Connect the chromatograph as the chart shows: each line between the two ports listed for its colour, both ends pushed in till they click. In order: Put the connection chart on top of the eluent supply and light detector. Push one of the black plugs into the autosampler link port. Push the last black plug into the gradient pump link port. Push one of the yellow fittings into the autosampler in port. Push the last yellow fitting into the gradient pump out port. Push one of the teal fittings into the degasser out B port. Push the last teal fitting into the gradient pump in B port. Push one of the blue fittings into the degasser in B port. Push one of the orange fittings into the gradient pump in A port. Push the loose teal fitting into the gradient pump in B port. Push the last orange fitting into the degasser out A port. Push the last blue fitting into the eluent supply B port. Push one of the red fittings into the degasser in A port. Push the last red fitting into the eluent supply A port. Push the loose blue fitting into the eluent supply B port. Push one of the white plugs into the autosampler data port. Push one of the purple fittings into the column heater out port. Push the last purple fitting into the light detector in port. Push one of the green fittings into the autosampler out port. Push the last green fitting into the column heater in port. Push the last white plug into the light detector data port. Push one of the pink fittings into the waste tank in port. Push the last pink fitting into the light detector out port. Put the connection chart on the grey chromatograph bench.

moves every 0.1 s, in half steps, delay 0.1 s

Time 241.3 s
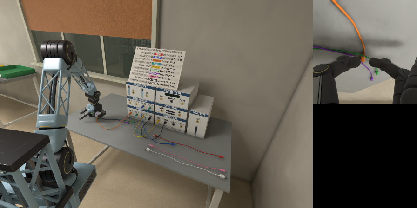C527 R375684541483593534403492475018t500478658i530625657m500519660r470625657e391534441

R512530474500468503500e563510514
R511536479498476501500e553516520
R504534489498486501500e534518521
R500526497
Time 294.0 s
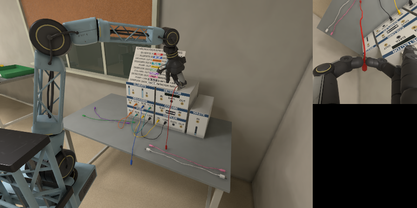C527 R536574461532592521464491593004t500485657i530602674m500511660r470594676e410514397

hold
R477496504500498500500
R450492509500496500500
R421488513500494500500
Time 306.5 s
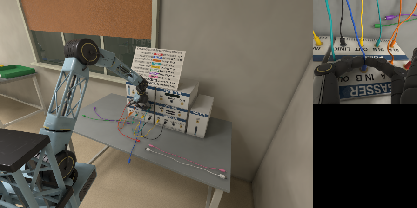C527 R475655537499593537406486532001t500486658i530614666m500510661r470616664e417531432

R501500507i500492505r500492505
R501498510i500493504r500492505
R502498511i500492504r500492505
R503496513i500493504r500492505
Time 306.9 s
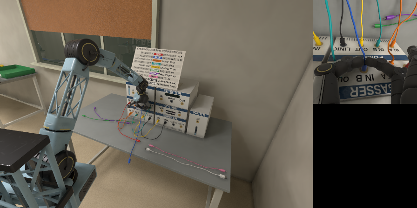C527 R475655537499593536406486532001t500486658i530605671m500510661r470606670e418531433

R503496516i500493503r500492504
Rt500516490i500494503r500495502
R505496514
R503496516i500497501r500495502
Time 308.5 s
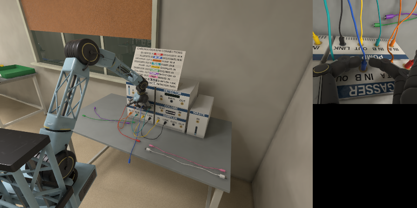C527 R475654538499593537406486532019t500478658i530622659m500520660r470622659e417530432

R491476481t500501500m500499500
R488472474t500501500i500505496
R484480461497500500500
R482496449494502502500i500503497
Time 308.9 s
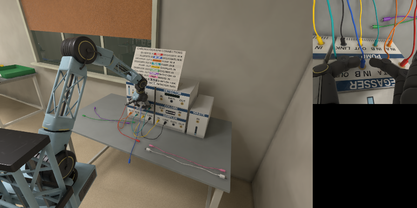C527 R473649533499593537406487532018t500478658i530623658m500520660r470622659e415526426

R475506435491504502500
R470508417489504502500
R464510404489504502500e472472453
R463520400489504502500e475474453
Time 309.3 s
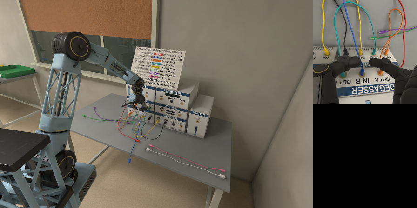C527 R467650518499595531407487535018t500478658i530625657m500519660r470622659e410521417

R464542404490504504500e485484465
R469564413490502504500
R479588433491502502500
R485602452
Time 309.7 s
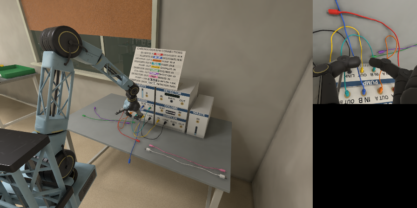C527 R460661498498597526408488538018t500478658i530625657m500519660r470622659e409519412

R489604467
R495594476
R495578483
R498566491
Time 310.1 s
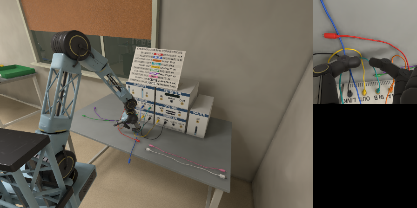C527 R459682492498597524408488538018t500478658i530625657m500519660r470622659e417524422

R499548496e524520530
R499532498
R499516498
hold
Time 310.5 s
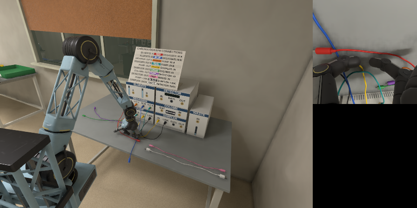C527 R458692491498597524408488538018t500478658i530625657m500519660r470622659e421527426

hold
hold
hold
Rt500499501
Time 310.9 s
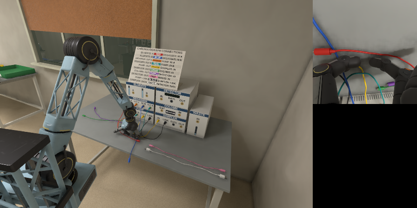C527 R458692491498597524408488538017t500479657i530625657m500519660r470622659e421527426

hold
hold
R491502487
R482502470t500498501
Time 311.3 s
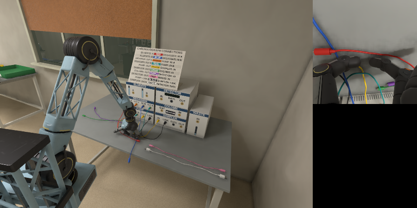C527 R458692491498597524408488538017t500479657i530625657m500519660r470622659e421527425

R469502453
R463502442
R459502435
R460500436500502500500t500498502
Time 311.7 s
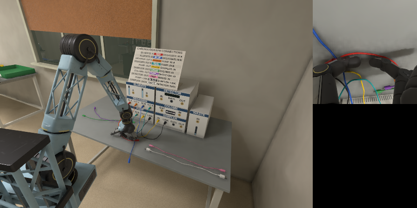C527 R452692481498597524408489538018t500479657i530625657m500519660r470622659e420523418

R475486450503512497500
R491468468509524495500
R514458485511536491500t500501500
R533456495511546488500t500501499
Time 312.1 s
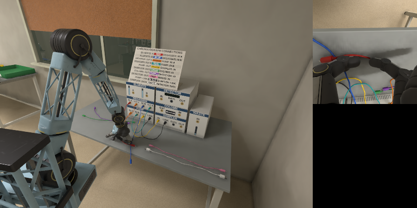C527 R448687472504596528413490549019t500477659i530625657m500519660r470622659e415518407

R532466504509542489500
R524478500508530491500
R518486500505522493500
R516490500503518495500
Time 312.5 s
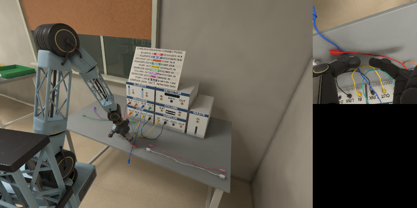C527 R454681472519593531429491570018t500478658i530625657m500519660r470622659e407516404

R511492501502514496500
hold
hold
hold
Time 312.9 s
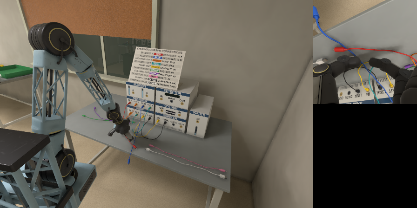C527 R456679472523592531435491575018t500478658i530625657m500519660r470622659e404516405

hold
hold
hold
hold
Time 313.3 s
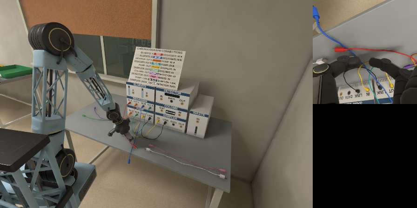C527 R456680472523592531434491575018t500478658i530625657m500519660r470622659e404516405

hold
hold
Re509500492
hold
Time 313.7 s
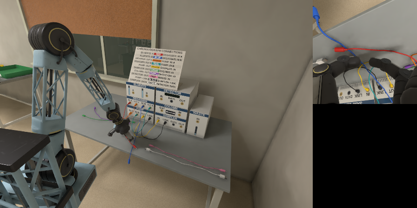C527 R456680472523592531434491575018t500478658i530625657m500519660r470622659e404516405

hold
hold
Re509498495
hold
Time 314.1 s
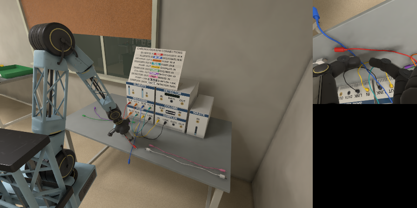C527 R456680472523592531434491575018t500478658i530625657m500519660r470622659e405516404

hold
hold
Re507498496
hold
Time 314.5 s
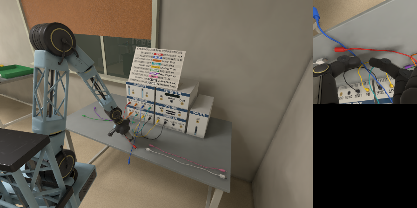C527 R456680472523592531434492575018t500478658i530625657m500519660r470622659e406516404

hold
hold
Re506500495
hold
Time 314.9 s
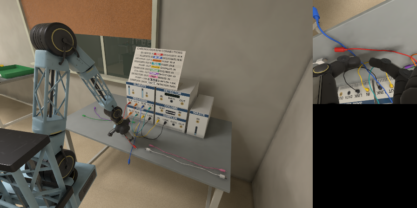C527 R456680472523592531434492575018t500478658i530625657m500519660r470622659e407516403

hold
hold
Re507498496
hold
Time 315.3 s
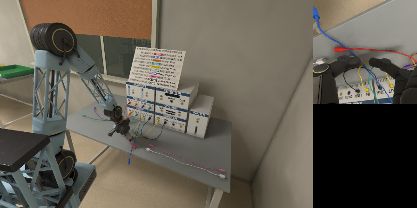C527 R456680472523592531434491575018t500478658i530625657m500519660r470622659e408516403

Rt500499500m500502500
R502498499500510500500t500497500m500504500e494500502
R506498498498522501500e484500509
R509496495500538503500m500502500
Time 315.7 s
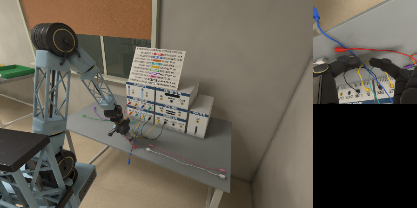C527 R457679471524592530437491577022t500477658i530625657m500522660r470622659e407516403

R510496494498548504500e470504518
R515494492498558504500
R521494490498566504500t500499500
R518494490500572506500
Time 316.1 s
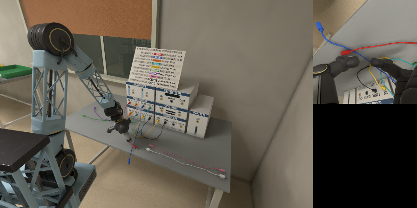C527 R460678470530594519470490595024t500476658i530625657m500523660r470623659e401517407

R519496489500576506500
R521498490500576503500
R520500490499574498500
R518500487497574497500
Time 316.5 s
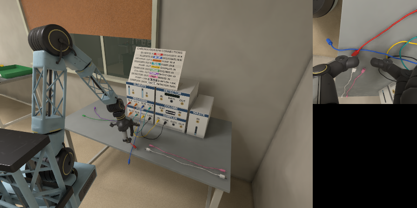C527 R464678467532595502525489596025t500475658i530625657m500523660r470623659e396520415

R519502489497576497500
R518504490496574495500
R518506490495570494500
R516506491493564495500
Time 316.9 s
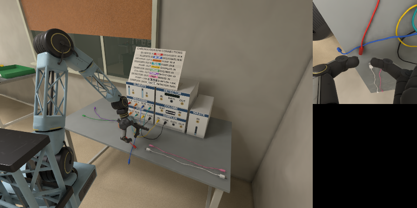C527 R468678464530594483572490569025t500475658i530625657m500523660r470623659e392526428

R515506492493554498500
R512504492496542498500
R508504493496532498500
R505502496497520500500
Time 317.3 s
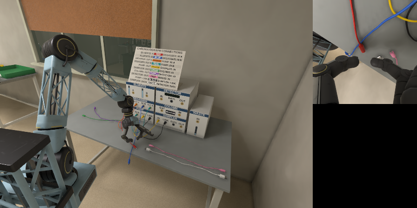C527 R470679462523593470592490538025t500475658i530625657m500523660r470623659e392531437

hold
R502498499500502500500
hold
hold
